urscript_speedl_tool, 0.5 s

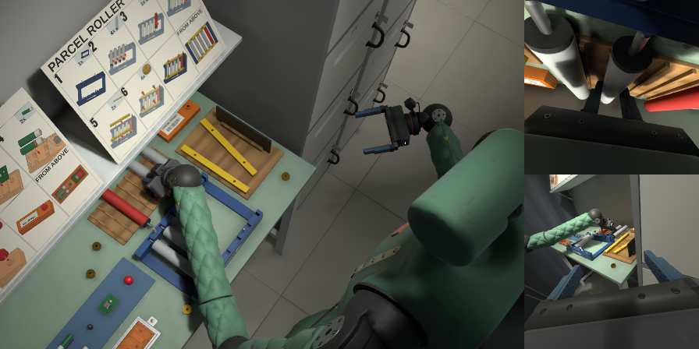R 370 1545 862, -97 19 -14, -14 2 99, 110. L -246 1710 787, -56 73 38, -57 -1 -82, 31. Base. Camera 1742, 5 90 42, 100 -5 0

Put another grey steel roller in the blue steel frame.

speedl(in_tool([0.000, 0.000, 0.000, 0.00, 0.00, 0.00]), a=5) # right
rq_move(0) # right
speedl(in_tool([-0.079, 0.004, -0.106, 0.00, 0.00, 0.00]), a=5) # left
rq_move(254) # left
set_base([0.000, 0.000, 0.000])
